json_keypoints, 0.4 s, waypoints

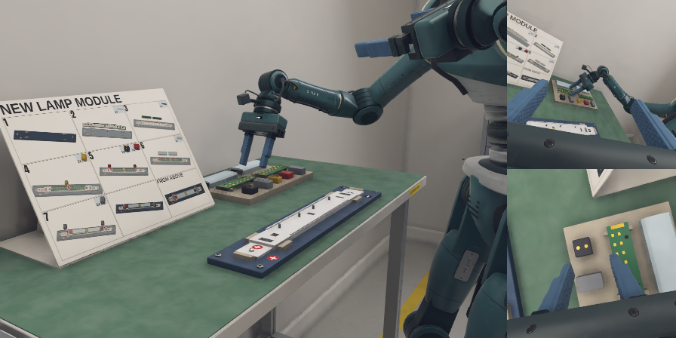R 534 -154 936, 22 38 -90, 85 -52 0, 48. L 311 284 1226, 53 -84 -7, -77 -52 38, 110. Base. Camera 484 1054 1197, 4 -97 -23, -100 -4 0
{"right": {"points": [506.6, -199.3, 1043.5, 504.6, -136.5, 935.9, 562.5, -171.8, 935.5]}, "left": {"points": [247.3, 384.9, 1234.2, 261.1, 250.1, 1250.5, 360.9, 317.1, 1201.1]}, "base": [0.0, 0.0, 0.000]}

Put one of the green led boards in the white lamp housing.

{"right": {"points": [534.2, -242.8, 1043.1, 533.5, -179.9, 935.4, 591.2, -215.6, 935.6]}, "left": {"points": [247.2, 384.9, 1234.2, 261.0, 250.1, 1250.6, 360.9, 317.0, 1201.1]}, "base": [0.1, 0.2, 0.000]}
